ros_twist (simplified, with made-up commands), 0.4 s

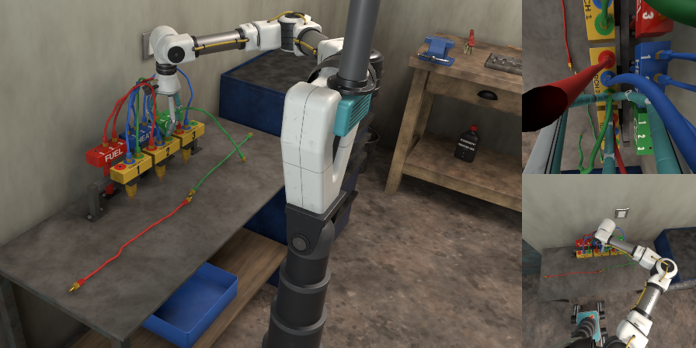R 601 -246 171, 1 0 -100, 82 -57 1, 7, tips 0 -7 196, 7 7 198, -11 7 198. Base. Camera -290 876 929, 38 -76 -53, -87 -49 8

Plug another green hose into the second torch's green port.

twist: {linear: {x: -0.002, y: 0.001, z: -0.027}, angular: {x: 0.00, y: 0.00, z: 0.00}}
gripper: {position: 0.050}
thumb: {thumb_x: 0.000, thumb_y: 0.000, thumb_z: 0.000}
index: {index_x: 0.000, index_y: 0.000, index_z: 0.000}
middle: {middle_x: 0.000, middle_y: 0.000, middle_z: 0.000}
cmd_vel: {linear: {x: 0.001, y: 0.000}, angular: {z: 0.000}}
